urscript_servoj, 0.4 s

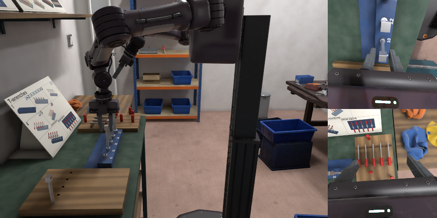R joints 39 59 -42 113 -67 -38 108, 544 -234 274, 56 10 -82, 18 -98 0, 110. L joints 83 36 -111 94 -65 -7 67, 461 166 134, 0 0 -100, -98 -17 0, 30. Torso joints 918. Base. Camera 71 1086 568, 15 -93 -34, -99 -16 -1
servoj([0.6832, 1.0228, -0.7245, 1.9807, -1.1623, -0.6564, 1.8887]) # right
rq_move(0) # right
servoj([1.4513, 0.6263, -1.9420, 1.6355, -1.1389, -0.1268, 1.1750]) # left
rq_move(186) # left
set_torso([0.918])
set_base([0.000, 0.000, 0.0000])

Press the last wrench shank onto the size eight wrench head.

servoj([0.6886, 1.0223, -0.7222, 1.9832, -1.1726, -0.6547, 1.8963]) # right
servoj([1.4717, 0.6437, -1.9575, 1.6524, -1.1349, -0.1168, 1.1738]) # left
set_torso([0.915])
set_base([0.000, 0.000, 0.0001])
